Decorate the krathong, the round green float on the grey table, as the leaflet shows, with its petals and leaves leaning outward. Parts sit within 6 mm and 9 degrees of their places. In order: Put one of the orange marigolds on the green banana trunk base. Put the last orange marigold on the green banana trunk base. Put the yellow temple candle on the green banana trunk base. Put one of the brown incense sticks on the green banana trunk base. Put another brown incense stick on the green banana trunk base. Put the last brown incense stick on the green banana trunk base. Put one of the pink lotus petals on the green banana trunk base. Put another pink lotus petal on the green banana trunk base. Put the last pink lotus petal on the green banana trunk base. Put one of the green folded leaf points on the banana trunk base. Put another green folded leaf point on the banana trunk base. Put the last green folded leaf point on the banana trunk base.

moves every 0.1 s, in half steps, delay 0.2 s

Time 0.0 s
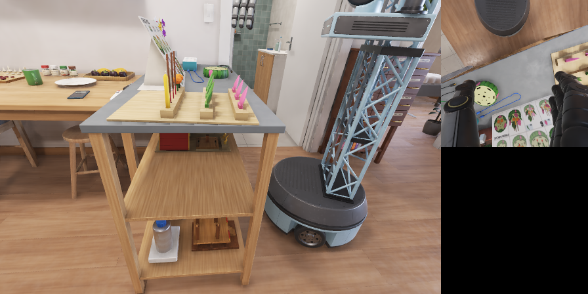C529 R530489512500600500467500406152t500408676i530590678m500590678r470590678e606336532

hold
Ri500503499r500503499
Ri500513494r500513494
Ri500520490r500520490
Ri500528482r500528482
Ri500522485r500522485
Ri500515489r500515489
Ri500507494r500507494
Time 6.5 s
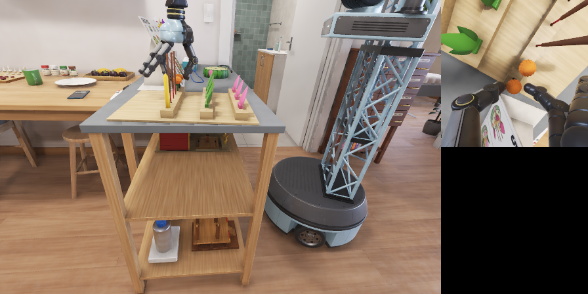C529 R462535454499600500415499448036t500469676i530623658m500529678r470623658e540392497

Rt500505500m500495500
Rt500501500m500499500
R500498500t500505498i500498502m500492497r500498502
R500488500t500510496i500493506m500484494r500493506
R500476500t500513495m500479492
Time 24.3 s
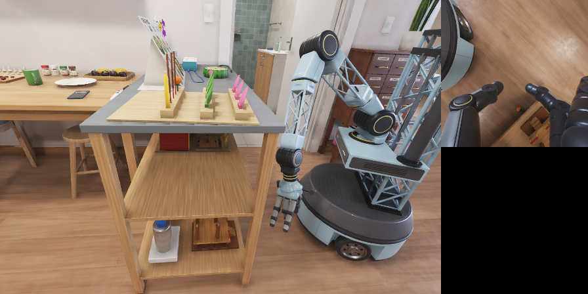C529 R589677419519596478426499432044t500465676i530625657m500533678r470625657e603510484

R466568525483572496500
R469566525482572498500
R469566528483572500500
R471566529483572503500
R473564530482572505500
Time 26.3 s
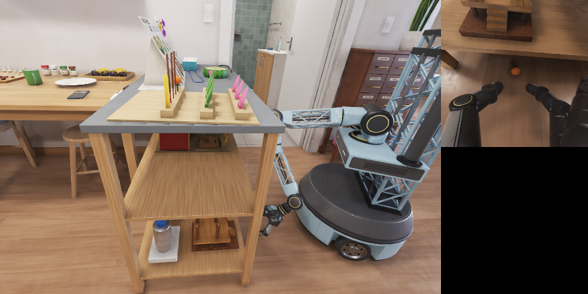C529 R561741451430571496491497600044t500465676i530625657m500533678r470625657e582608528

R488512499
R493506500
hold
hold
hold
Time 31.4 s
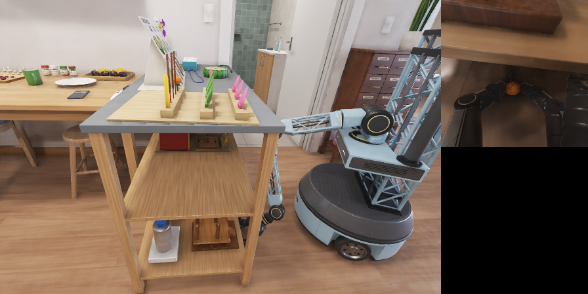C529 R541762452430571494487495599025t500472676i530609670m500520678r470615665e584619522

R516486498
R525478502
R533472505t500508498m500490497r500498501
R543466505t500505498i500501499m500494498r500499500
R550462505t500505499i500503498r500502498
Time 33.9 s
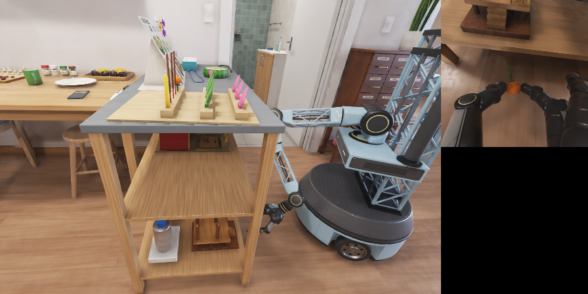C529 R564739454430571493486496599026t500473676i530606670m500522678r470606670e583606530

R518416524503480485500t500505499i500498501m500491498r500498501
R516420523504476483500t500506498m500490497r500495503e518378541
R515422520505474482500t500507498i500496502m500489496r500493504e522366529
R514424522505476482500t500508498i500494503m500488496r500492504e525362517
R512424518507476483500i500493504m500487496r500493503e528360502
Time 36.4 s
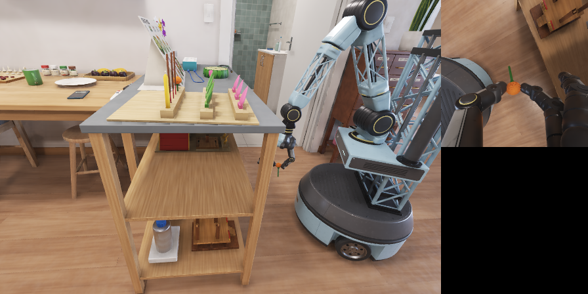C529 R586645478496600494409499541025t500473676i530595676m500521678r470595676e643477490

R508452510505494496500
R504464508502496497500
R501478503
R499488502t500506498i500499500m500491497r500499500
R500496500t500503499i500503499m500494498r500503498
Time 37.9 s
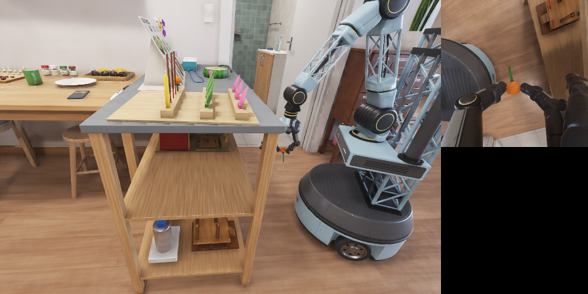C529 R588625481500600500406500533026t500473676i530607670m500522678r470606670e659467489

R500446500e507454500
R500450500e504454501
R500456500e500456500
R500456500e500456500
R500456500e500456500
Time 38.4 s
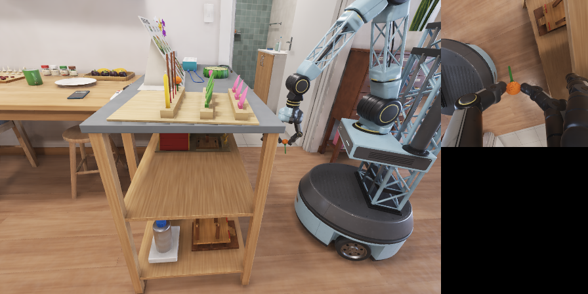C529 R588613481500600500406500533026t500473676i530607670m500522678r470606670e661455489

R502458501e498456499
R502458501e498456499
R500454500e500456500
R500454500e500456500
R500454500e500456500
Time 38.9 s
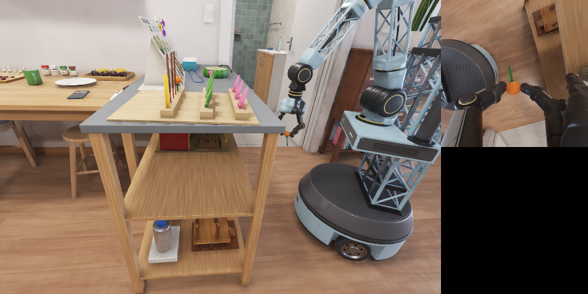C529 R589602481500600500406500533026t500473676i530607670m500522678r470606670e660444489

R500458500e497456501
R500456500e499456502
R500458500e497456501
R500456500e500456500
R500454500e501456498
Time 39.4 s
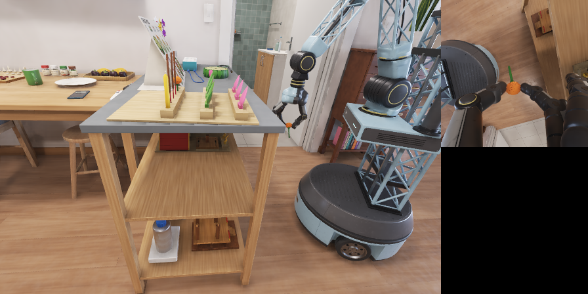C529 R589590481500600500406500533026t500473676i530607670m500522678r470606670e660432489

R500454500e503456499
R500458500e498458499
R499460502e497458501
R500458500e499458502
R500456500e502456501
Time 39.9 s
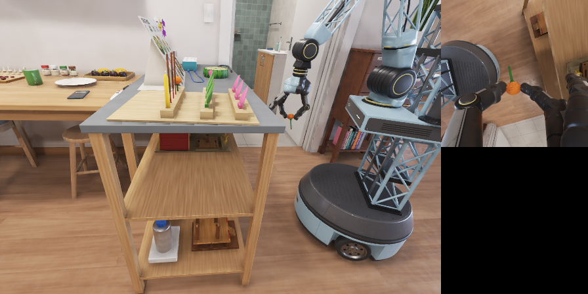C529 R588579481500600500406500533026t500473676i530607670m500522678r470606670e661421489

R500458500e500458500
R500460500e498458499
R502458501e498458499
R502460501e496456499
R500468500e489458498
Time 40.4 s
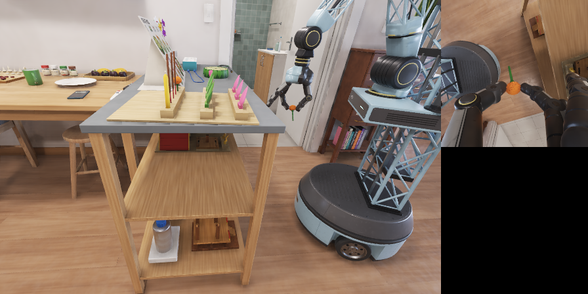C529 R588569481500600500406500533026t500473676i530607670m500522678r470606670e660411489

R500478500e491470499
R500488500e497484501
hold
hold
hold
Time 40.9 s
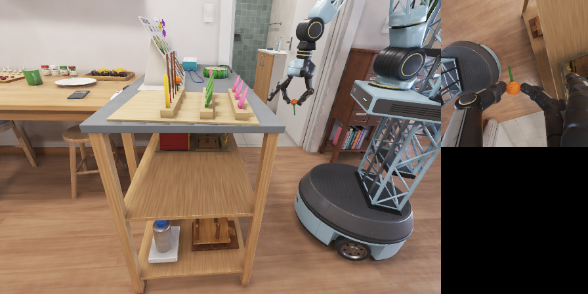C529 R589562481500600500406500533026t500473676i530607670m500522678r470606670e659402489

hold
R500496500
R500490500e501492498
R500482500e500482500
R500474500e498472499
R500466500e500466500
R500456500e503460499
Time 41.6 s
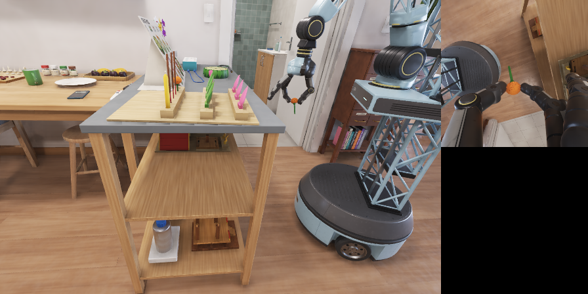C529 R589560481500600500406500533026t500473676i530607670m500522678r470606670e659400489

R500448500e508454503
R500446500e508452503
R500450500e504454501
R500454500e501456498
R500456500e500456500
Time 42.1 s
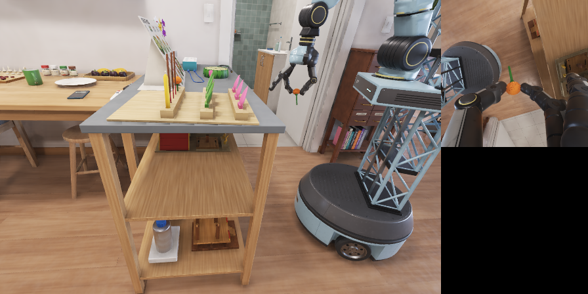C529 R589549481500600500406500533026t500473676i530607670m500522678r470606670e660390489

R500456500e500456500
R499458502e498456499
R500456500e500456500
R500456500e499456502
R502454501e502456501
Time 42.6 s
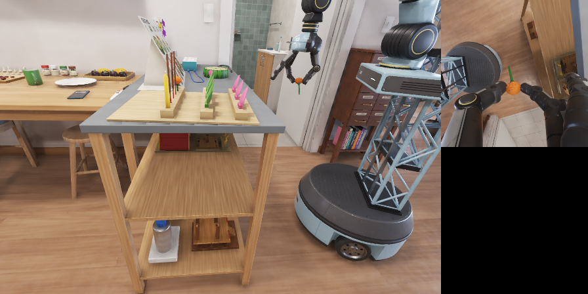C529 R588539481500600500406500533026t500473676i530607670m500522678r470606670e660379489

R500458500e500456500
R500458500e498458499
R500456500e500456500
R500456500e500456500
R500456500e500456500
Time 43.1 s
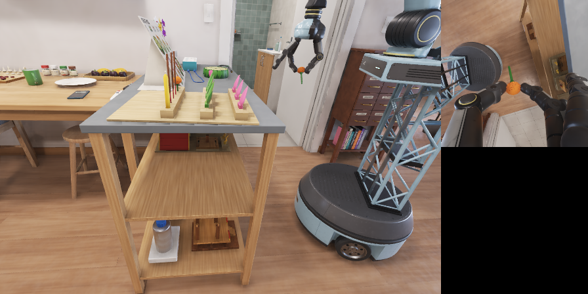C529 R588526481500600500406500533026t500473676i530607670m500522678r470606670e660368489

R500456500e500456500
R500458500e500456500
R502458501e500458500
R502458501e500458500
R500456500e500456500
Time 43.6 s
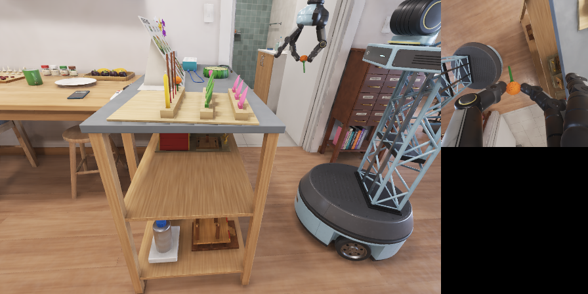C529 R588516481500600500406500533026t500473676i530607670m500522678r470606670e660356489

R500456500e500456500
R500458500e498458499
R500458500e498458499
R500456500e500456500
R499460502e497458501
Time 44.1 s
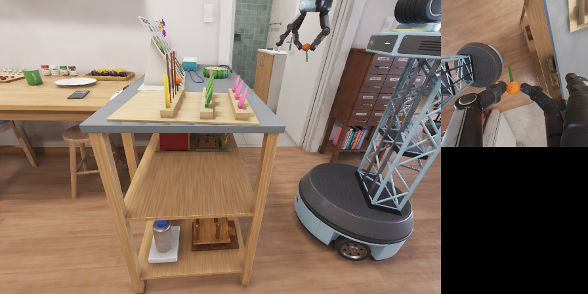C529 R588504481500600500406500533026t500473676i530607670m500522678r470606670e660345489

R499466502e491460499
R500476500e491468499
R500486500e496480499
Re500494500
hold
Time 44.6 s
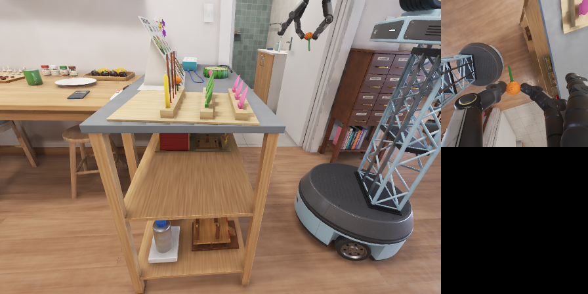C529 R588495481500600500406500533026t500473676i530607670m500522678r470606670e659335489

hold
hold
B502500500
B510500500
B523500500
B537500499
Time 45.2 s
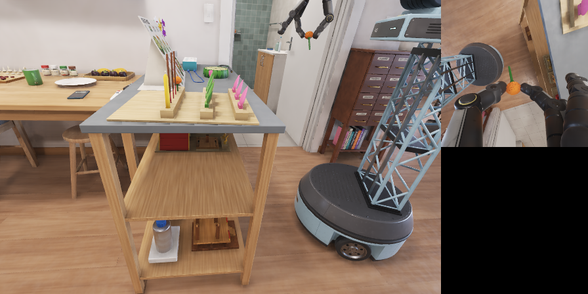C529 R588495481500600500406500533026t500473676i530607670m500522678r470606670e659335489

B549500499
B558500499
B564500499
B566500499
B564500499
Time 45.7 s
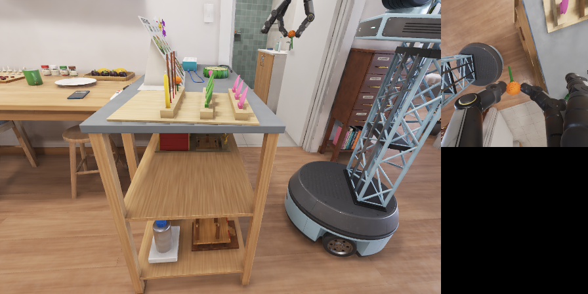C529 R573494487500600500406500534026t500473676i530607670m500522678r470606670e640335495

B559500499
B550500499
B539500499
B526500499
hold
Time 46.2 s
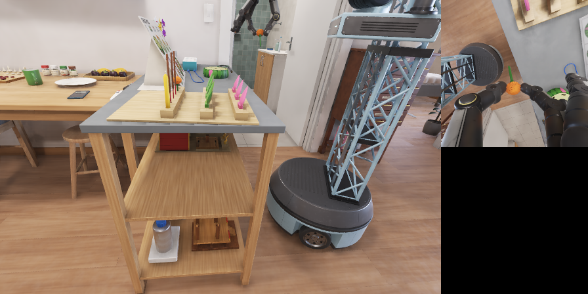C529 R540495499500600500406500534026t500473676i530607670m500522678r470606670e611335506

hold
hold
hold
hold
hold
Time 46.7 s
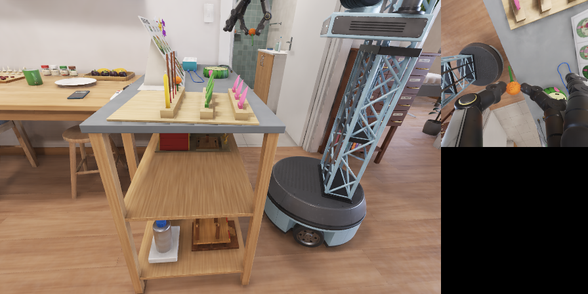C529 R535494501500600500406500534026t500473676i530607670m500522678r470606670e605335508

hold
R496494507
R492490516
R480494537504496501500
R471506558509490501500
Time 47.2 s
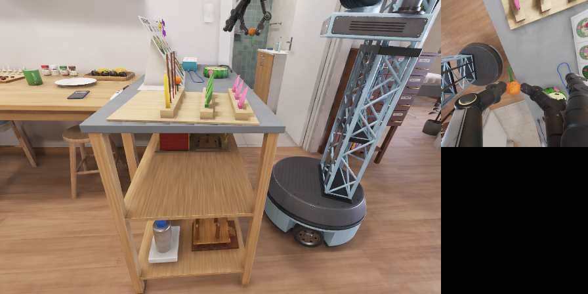C529 R534494502500600500406500534026t500473676i530607670m500522678r470606670e605334508

R460520570516482501500
R457526575522476503500t500505499m500492497
R459528576527472506500t500506498i500497501m500491496r500497501
R460530574528470509500i500496502m500490496r500494503
R460532574528470509500t500507498i500494503m500489496r500492504
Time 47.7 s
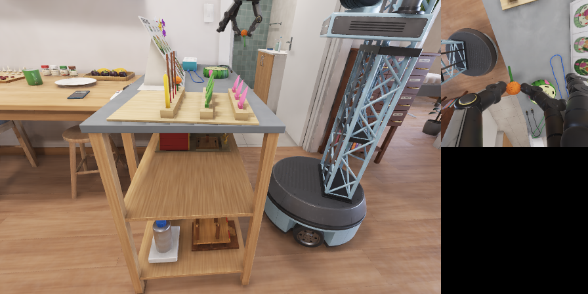C529 R528496514499600507403497525026t500473676i530607670m500522678r470606670e599337509

R460534574527470511500t500508498i500493504m500488496
R460536574527470513500i500493504m500487496r500494503
R462536571527472513500i500494503
R468530558523476513500r500497502
R476524547517480511500
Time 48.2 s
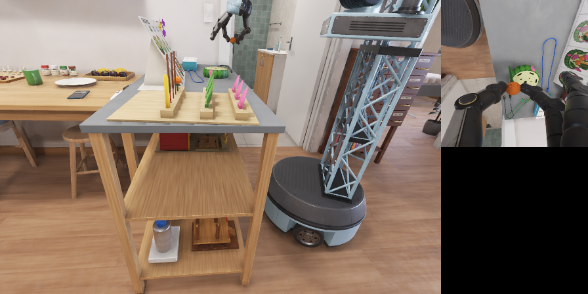C529 R518504534489595528401489498025t500473676i530600674m500521677r470599674e587343503

R480522540515484510500
R482522538513486509500
R479522534513486509500
R481522535511486509500
R481522535511486509500
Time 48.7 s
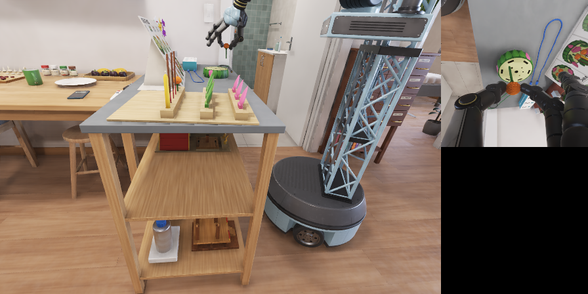C529 R510512549474588539404482477025t500473676i530595676m500521678r470595676e577353485

R481522535511488509500
R479526534510490507500e455588424
R485528529507494504500e460572456
R491530520i500499500m500490497r500499500
R497524508501498503500t500507498m500491497
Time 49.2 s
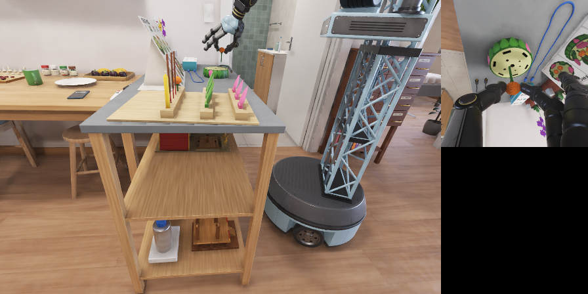C529 R505518558464583543409479465025t500473676i530595676m500521678r470595676e565373462

R500514500t500504499i500503499m500495499r500503499
R500508500i500508497m500494498r500507497
R500504500i500509496r500509496
Ri500507496r500508496
R500502500
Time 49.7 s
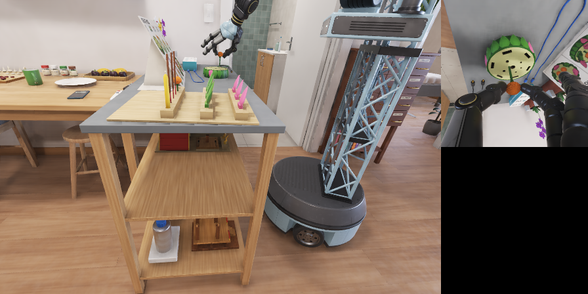C529 R504523561462582543410478463026t500473676i530598675m500521678r470598675e560382458

R500502500i500504497r500504497
hold
hold
hold
hold
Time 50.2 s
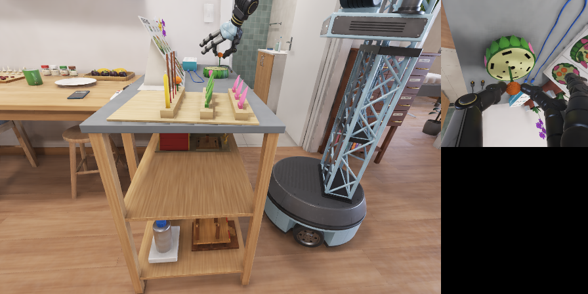C529 R504524561462582543410478463026t500473676i530606670m500521678r470606671e560382458

hold
R503504499501498498500
R506510499501494496500
R506514499
R503512499501498498500
R500514500
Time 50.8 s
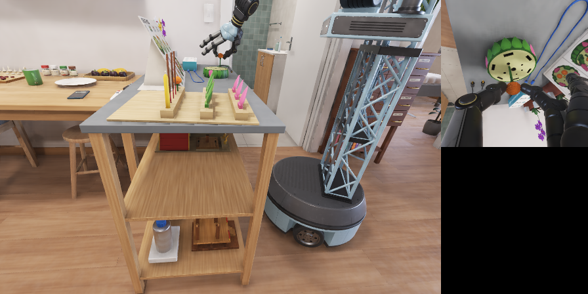C529 R504525561463582543410479461026t500473676i530607670m500521678r470607670e559383458

R500514500
R502518501
R502518501
R500518500
R500518500
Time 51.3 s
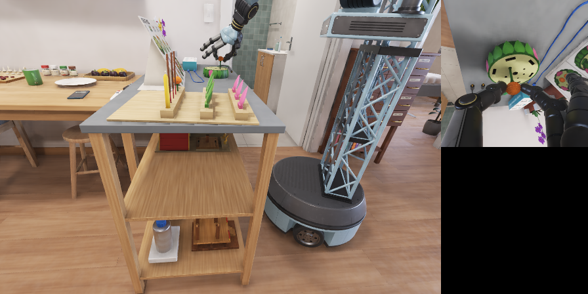C529 R505529561463582543410480461026t500473676i530607670m500521678r470607670e557388456

R500514500
R500510500
hold
hold
hold
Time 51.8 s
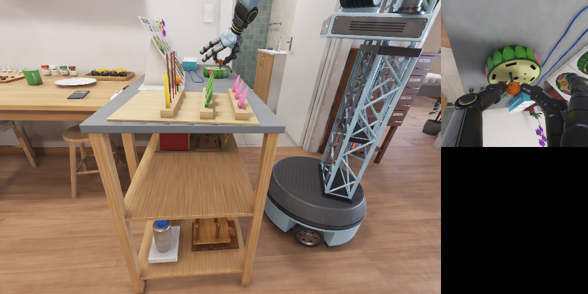C529 R505532561463582543410480461026t500473676i530607670m500521678r470607670e555392454

Rt500503499m500495499
Rt500501500m500498500
Rt500499500m500501500
hold
Rt500499500m500501500
Rt500499500
Rt500496500m500503500
Rt500495500m500505500
Rt500497500i500503498r500503498
